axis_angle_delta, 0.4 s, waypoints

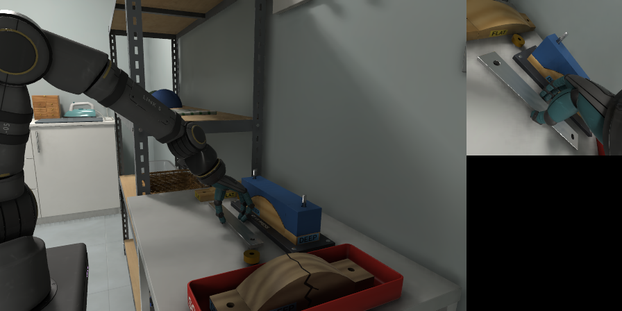R 491 40 833, 0 -1 -100, 100 0 0, 34, tips 13 18 104, 18 64 105, 4 65 105. Base. Camera 229 -571 1118, 39 90 -20, 92 -40 1

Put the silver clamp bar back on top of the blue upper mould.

position: 0.0 0.0 -0.4; rotation: 0.82 -0.57 0.03 0.1; gripper: 3.9; thumb: 0.0 -0.5 0.0; index: 0.1 0.0 0.0; middle: 0.0 -0.1 0.0
base: 0.0 0.0 0.0
